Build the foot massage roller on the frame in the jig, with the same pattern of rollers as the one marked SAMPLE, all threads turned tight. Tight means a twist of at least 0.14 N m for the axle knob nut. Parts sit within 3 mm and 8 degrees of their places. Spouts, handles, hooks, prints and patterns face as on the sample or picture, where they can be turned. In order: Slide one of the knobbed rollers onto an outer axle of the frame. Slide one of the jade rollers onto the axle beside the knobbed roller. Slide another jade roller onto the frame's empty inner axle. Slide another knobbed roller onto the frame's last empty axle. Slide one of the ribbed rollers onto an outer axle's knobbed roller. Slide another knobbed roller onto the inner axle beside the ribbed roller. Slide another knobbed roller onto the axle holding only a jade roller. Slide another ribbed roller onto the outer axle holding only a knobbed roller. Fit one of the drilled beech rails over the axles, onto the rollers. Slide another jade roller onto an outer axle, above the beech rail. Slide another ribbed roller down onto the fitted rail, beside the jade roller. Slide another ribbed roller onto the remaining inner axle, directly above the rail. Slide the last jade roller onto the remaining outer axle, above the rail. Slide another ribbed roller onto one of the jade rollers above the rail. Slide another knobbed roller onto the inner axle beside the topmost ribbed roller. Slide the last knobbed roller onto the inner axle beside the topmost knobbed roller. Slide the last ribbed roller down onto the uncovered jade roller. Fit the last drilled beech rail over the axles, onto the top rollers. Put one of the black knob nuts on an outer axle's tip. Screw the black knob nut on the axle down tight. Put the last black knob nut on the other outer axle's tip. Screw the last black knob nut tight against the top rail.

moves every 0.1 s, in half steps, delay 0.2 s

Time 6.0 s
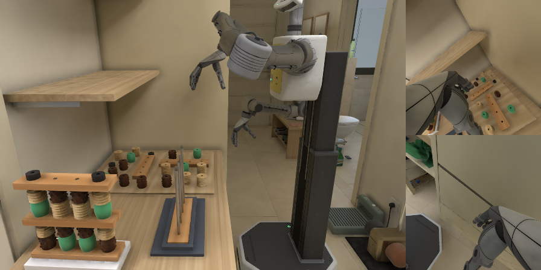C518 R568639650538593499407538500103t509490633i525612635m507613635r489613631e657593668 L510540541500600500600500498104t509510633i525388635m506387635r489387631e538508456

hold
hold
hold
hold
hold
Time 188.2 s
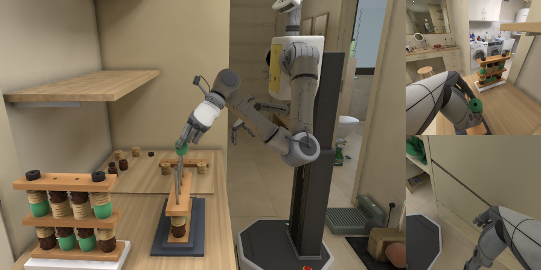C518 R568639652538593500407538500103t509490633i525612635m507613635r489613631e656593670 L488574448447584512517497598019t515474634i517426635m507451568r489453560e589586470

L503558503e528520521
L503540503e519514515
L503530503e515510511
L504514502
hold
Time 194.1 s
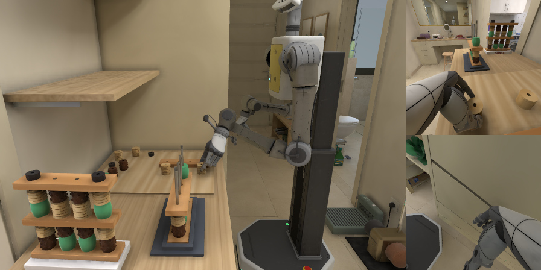C518 R568639653538593500407538500103t509490633i525612635m507613635r489613631e656593670 L503618513446584497489497599021t514475634i516422635m507453580r489456571e606609522

Lt501488497i502513497m500500497r500500498
Lt502478493i503522493r500500497
Lt502475493i503524493m500500496r500500497
Lt502474492i503525492m500500497r500500497
Lt502475492m500500497r500500497
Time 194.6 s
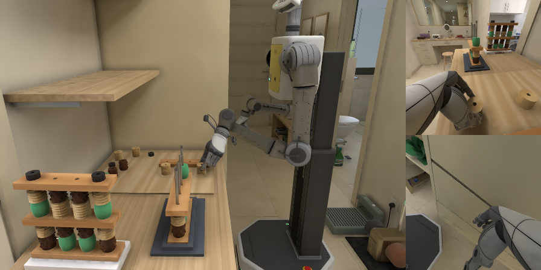C518 R568639653538593500407538500103t509490633i525612635m507613635r489613631e656593670 L503618513446584497489497599018t515473634i517424635m507453577r489456568e606609522

Lt502475492m500500497r500500497
Lt502475492m500500497r500499497
Lt502475492m500500497r500499497
Lt502475492m500500497r500499497
Lt502475492m500500497
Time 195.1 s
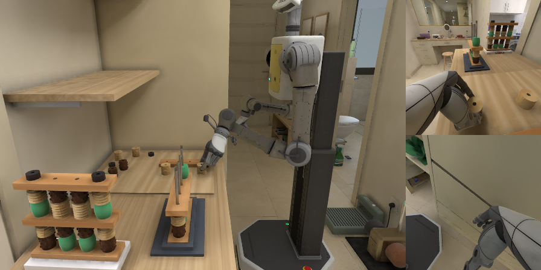C518 R568639653538593500407538500103t509490633i525612635m507613635r489613631e656593670 L503618513446584497489497599017t515473634i516424635m507453572r489456564e606609522

L500484500t502475492m500499498r500499498
L500462500t502475492m500499498
L502436496t501475492m500499499r499499499
L502416490t501475492i504526492m500499499e453498496
L498406475500502500500t501475492e442496482
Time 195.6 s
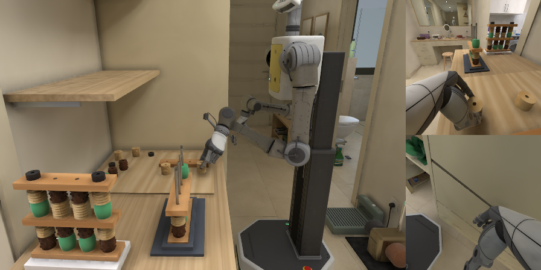C518 R568639652538593500407538500103t509490633i525612635m507613635r489613631e656593670 L503613513446584497489497599018t515473634i516424635m507452568r489454560e603609523

L494410451500506500500t501475492e441492466
L492420430500508500500t501475492e447488453
L491428419500508500500t501475492e454484442
L489434414500508500500t501475492e457484456
L490434412500508500500t501475492e454486475
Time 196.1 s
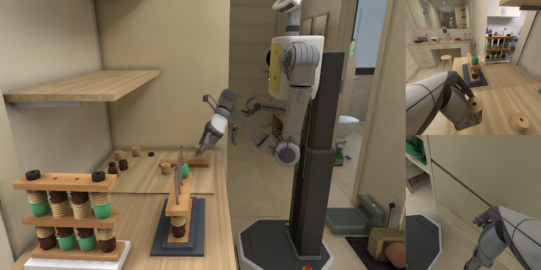C518 R568639653538593500407538500103t509490633i525612635m507613635r489613631e656593670 L501592502446584500494496600018t515473634i516424635m507451568r488454560e589607513

L490436412500510500500t501475492e447488491
L492434413497510501500t501475492e439486494
L490436412497508501500t501475492e438480482
L490436412497508501500t501475492
L491438410497508501500t500475492
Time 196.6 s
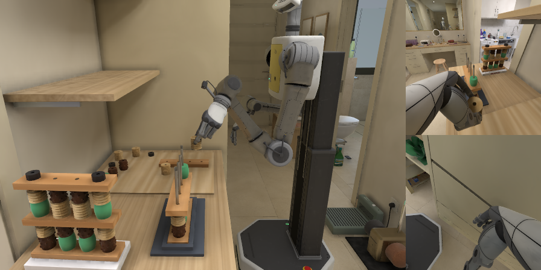C518 R568639652538593500407538500103t509490633i525612635m507613635r489613631e656593670 L498575480446584505503496600018t515473634i516424635m507451568r488454560e575602509

L491440410499508502500t500475492
L485446407500508500500t500475492
L479458402498510499500t500475492e480458425
L473480402497508501500t500475492e506466426
L469506404499508502500t500475492e518476442
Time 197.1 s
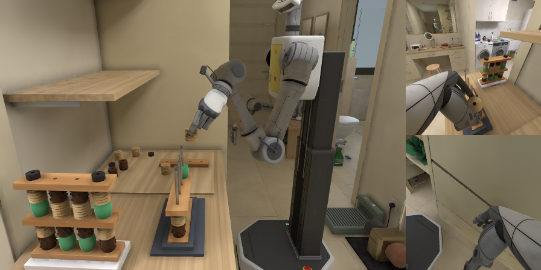C518 R568639652538593500407538500103t509490633i525612635m507613635r489613631e656593670 L494561456447584510511496599018t515473634i516424635m507451568r488454560e564592491

L475522420499506502500t500475492e520488465
L486528445t500475492
L495522469t500475492
Lt500475492
L502502501t500475492
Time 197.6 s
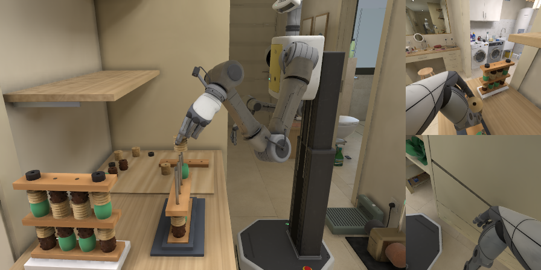C518 R568639652538593500407538500103t509490633i525612635m507613635r489613631e656593670 L488564436447584513517496598018t515473634i516424635m507451568r488454560e568589482

Lt500475492
Lt500475492
Lt499475492
Lt499475492
Lt499475492
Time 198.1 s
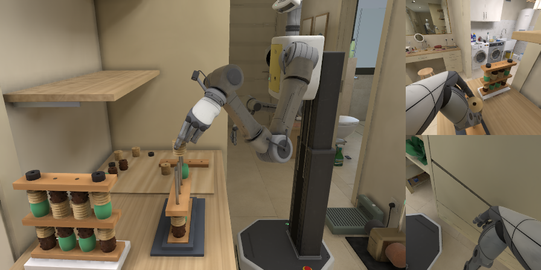C518 R568639652538593500407538500103t509490633i525612635m507613635r489613631e656593670 L488565435447584512517497599018t515473634i516424635m507451568r488454560e568589482

Lt499475492
Lt499475492
Lt499475492
L503496503t499475492
L502496505t499475492
Lt499475492
Lt499475492
Lt499475492
L504498502t499475492
L504502502t499475492
L504506502t499475492
L502510501t498475492
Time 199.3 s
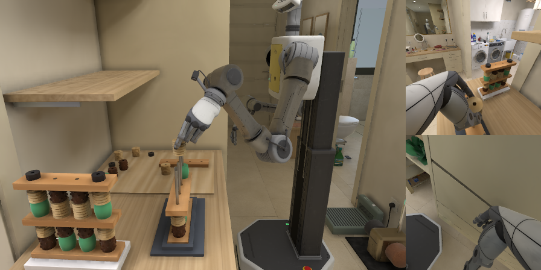C518 R568639652538593500407538500103t509490633i525612635m507613635r489613631e656593670 L488565436447584512517497599018t515473634i516424635m507451568r488454560e569589483

L502510501t498475492
Lt498475492
L503500503t498475492
Lt498475492
Lt498475492
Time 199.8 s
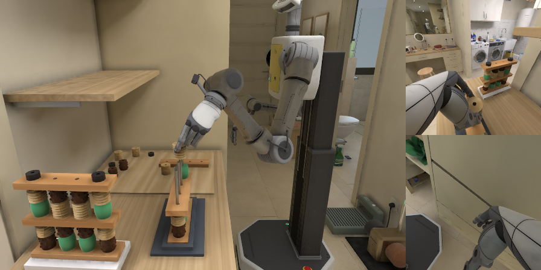C518 R568639652538593500407538500103t509490633i525612635m507613635r489613631e656593670 L488567435447584512517496599018t515473634i516424635m507451568r488454560e570590484

Lt498475492
L502514501t498475492
L502536501t498475492
L504560502t498475492
L503574503t498475492
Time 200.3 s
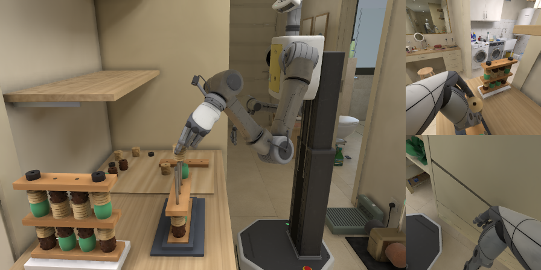C518 R568639652538593500407538500103t509490633i525612635m507613635r489613631e656593670 L488571435447584512517496599018t515473634i516425635m507451568r488454560e571592485

L503570503t498475492
L501556503t498475492
L504538502t498475492e524512511
L504528502t498475492
L504516502t497475492
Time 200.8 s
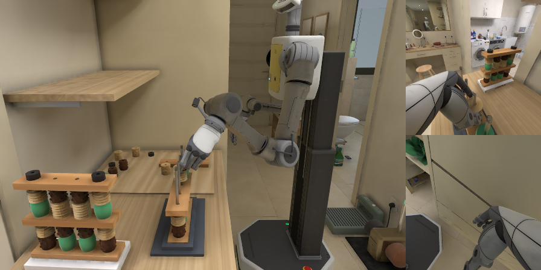C518 R568639652538593500407538500103t509490633i525612635m507613635r489613631e656593670 L488587436447584512517496599018t515473634i516425635m507451568r488454560e579597491

L501506503t497476492
Lt497476492
Lt497476493
Lt497478494i504524493
Lt499490498i502511498
L504504502t500500499i499500500
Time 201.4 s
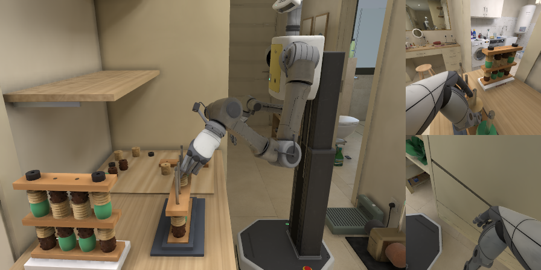C518 R568639652538593500407538500103t509490633i525612635m507613635r489613631e656593670 L488589435447584512517496599018t515472634i516424635m507451568r488454560e580598492

Lt500501500i499499500
hold
L502502501
hold
Lt500501500i500501500
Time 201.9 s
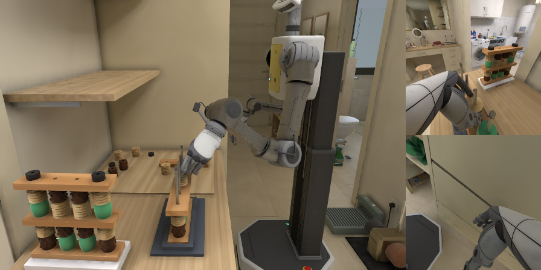C518 R568639652538593500407538500103t509490633i525612635m507613635r489613631e656593670 L488589435447584512517496599020t515473634i516422635m507451568r488454560e580598492

L519500498t499502500i500499500
L545496494
L563490511t500502500
L570486543500502500500t500502500i501500500m500501503r500501503
L554492578500504500500i501501500m500502507r501502506
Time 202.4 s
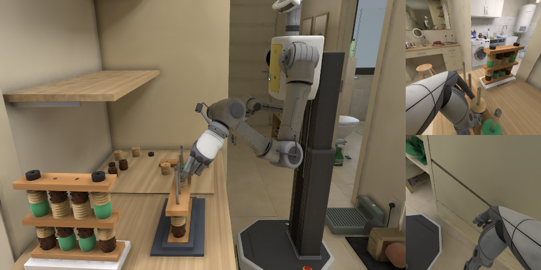C518 R567639652538593500407538500103t509490633i525612635m507613635r489613631e656593670 L493589434447584512517496599023t514475634i516421635m507451568r488454560e585599492

L529498599m500502508r501503507e529524553
L499506607500502500500m500500507r500501506e511522558
L479512607500504500500m500500505r500500505
L466520603e498512539
L457522599m500500502r500500502e497506525
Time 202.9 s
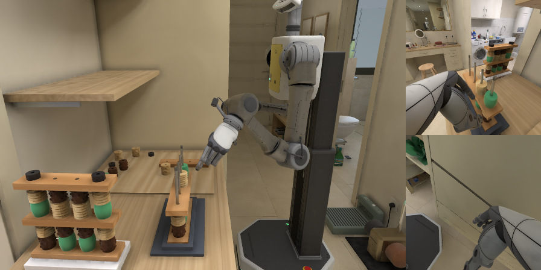C518 R568639652538593500407538500103t509490633i525612635m507613635r489613631e656593670 L501588456447584512518497598023t514477634i517422635m507453577r489457568e591605506

L452524595503504499500e498500508
L450524594e491500511
L450524594500504500500e487500500
L449524596e479500508
L450524594502504501500e476496500
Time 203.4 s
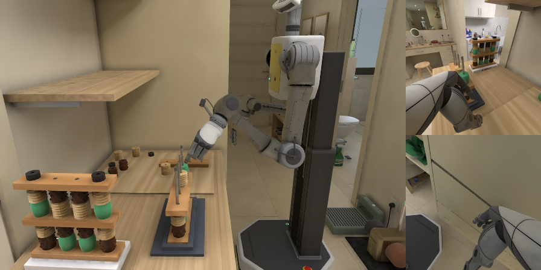C518 R568639652538593500407538500103t509490633i525612635m507613635r489613631e656593670 L489595480448584514520497598023t514477634i517422635m507453580r489456571e589606510

L450524594502504501500e471496506
L450528589502504501500e468496512
L453532584502504501500e466494506
L463536562e479496503
L478538534e492500503
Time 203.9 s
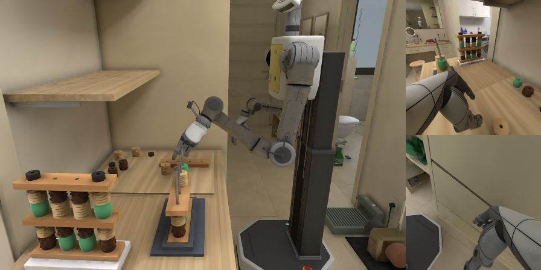C518 R568639652538593500407538500103t509490633i525612635m507613635r489613631e656593670 L476602504448584515523497597023t514477634i517422635m507453580r489456571e582605512

L490526513
hold
hold
hold
hold
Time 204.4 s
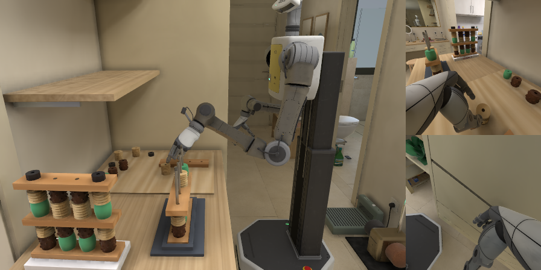C518 R568639652538593500407538500103t509490633i525612635m507613635r489613631e656593670 L471609511448584516524496597023t514477634i517422635m507453580r489456571e581605512

hold
hold
L501500498
L502500496
hold
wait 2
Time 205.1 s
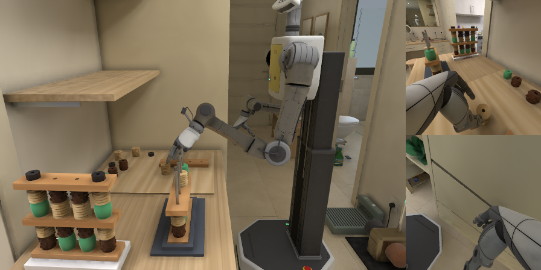C518 R568639652538593500407538500103t509490633i525612635m507613635r489613631e656593670 L471609511448584516524496597023t514477634i517422635m507453580r489456571e581605512

L494510504t500503500i500497500
L487524505t499504500i499496500
L481532507i500496500
L480532506i500498500
L482528505
L488524503
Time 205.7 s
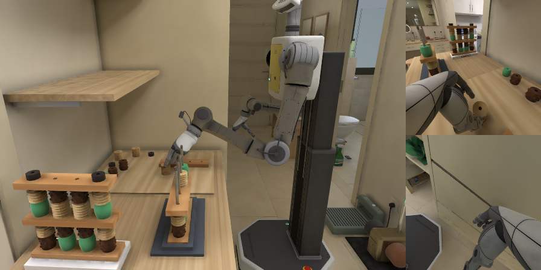C518 R568639652538593500407538500103t509490633i525612635m507613635r489613631e656593670 L467615512448584516524496597029t513481634i516418635m507453580r489456571e580605513

L495514502
hold
hold
hold
Lt501497500i500503500
Lt501493500i500507500
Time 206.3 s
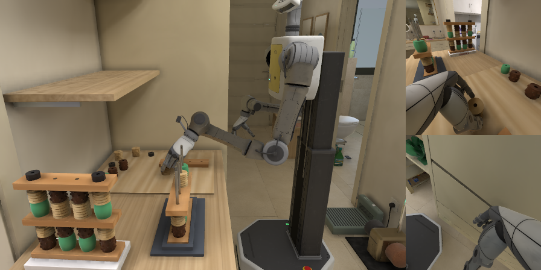C518 R568639652538593500407538500103t509490633i525612635m507613635r489613631e656593670 L465618512448584516524496597029t513481634i516418635m507453580r489456571e579605514

Lt502491500i500510500
Lt502490500i500511500
Lt500497500i501505499
Lt501487497i502514496m500500497r500500498
Lt502477493i503523492r500500497
